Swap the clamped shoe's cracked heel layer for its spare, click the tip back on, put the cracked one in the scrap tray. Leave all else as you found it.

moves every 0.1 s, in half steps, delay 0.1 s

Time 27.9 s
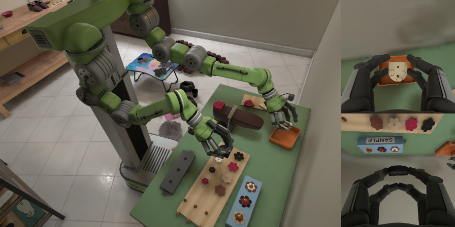C546 R535661355566564461552500586037t518474646i518527646m482505640r482495640e432658407 L614691401550571451430500429035t518526647i518474647m482472647r482528647e515636471

L506528489m500513497r500487497
R497498503 L499510498
L496500501500500500500
L496498501m500514497r500486497
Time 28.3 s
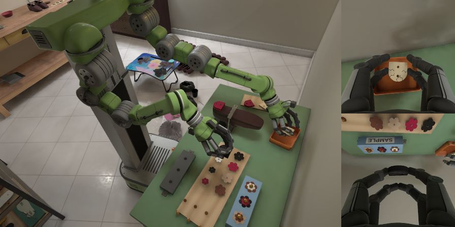C546 R535661355566564461552500586037t518474646i518527646m482505640r482495640e432658407 L616697399550570450430500429035t518526647i518474647m482472647r482528647e519634468

hold
hold
Lm500515496r500485496
hold
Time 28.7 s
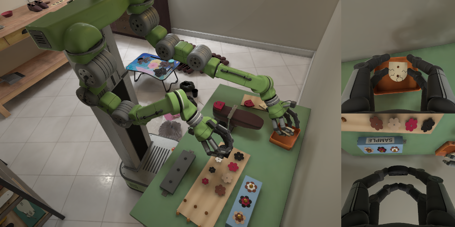C546 R535661355566564461552500586037t518474646i518527646m482505640r482495640e432658407 L616696399550571450430500429035t518526647i518474647m482472647r482528647e519634468

Lr500484496
L497504503m500516496
L499514503499496498500
L501526502499494498500r500483496
L501534502499494498500m500517496
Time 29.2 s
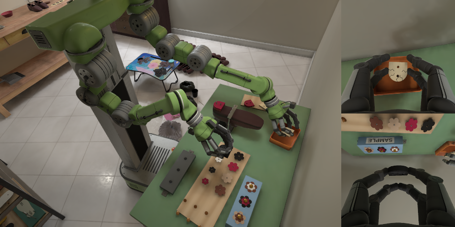C546 R535661355566564461552500586037t518474646i518527646m482505640r482495640e432658407 L616699399551570451431500428035t518526647i518474647m482472647r482528647e519634468

L501534502497494499500
L499534503m500517495r500483495
L498526501m500518495r500482495
L497518503
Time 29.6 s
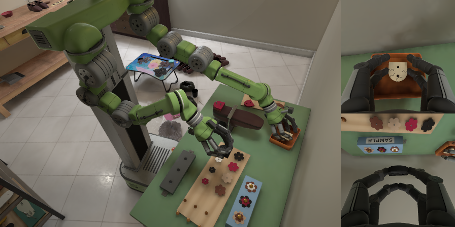C546 R535661355566564461552500586037t518474646i518527646m482505640r482495640e432658407 L617706399553569451433499426035t518526647i518474647m482472647r482528647e521635466

L497510503
Lm500519495
Lr500481495
Lr500481494
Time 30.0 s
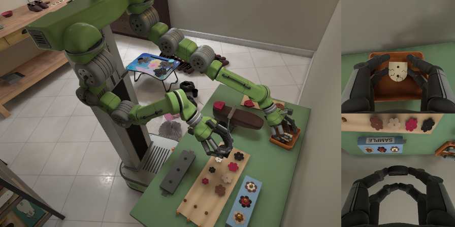C546 R535661355566564461552500586037t518474646i518527646m482505640r482495640e432658407 L618708399554569451433500426035t518526647i518474647m482472647r482528647e523633465

hold
Lt500506500i500494500m500513496r500486495
Lt500509500i500491500m500509496r500490496
Lm500508496r500492496
L493502505500500500500i500495500m500506497r500493497
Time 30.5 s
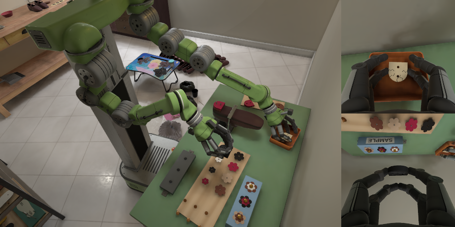C546 R535661355566564461552500586037t518474646i518527646m482505640r482495640e432658407 L618708399554569452433500426048t518532647i518469647m482472646r482528646e523633465

Lm500505498r500494498
Lm500504499r500495499
L494488502m500503500r500496499
L496466501m500502500r500498499e484518508
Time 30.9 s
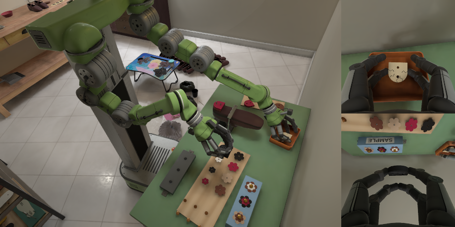C546 R535661355566564461552500586037t518474646i518527646m482505640r482495640e432658407 L617708399554569451433500426053t518535647i518466647m482471645r482528645e522634465

L496444501m500501500r500499500e479528512
Re500496500 L495436504m500501500r500500501e481518512
L495450504m500500501r500501501
L497474503m500499501r500501501
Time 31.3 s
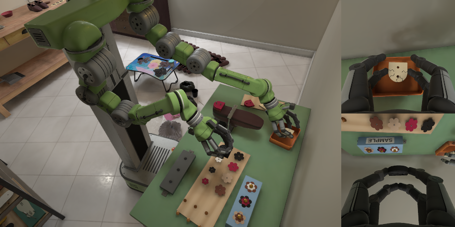C546 R535661355566564461552500586037t518474646i518527646m482505640r482495640e431657407 L617698399554569452433500426053t518535647i518465647m482470645r482530646e518638467

Lm500498501r500502500
Lm500496501r500504501
hold
Lm500497500r500503500
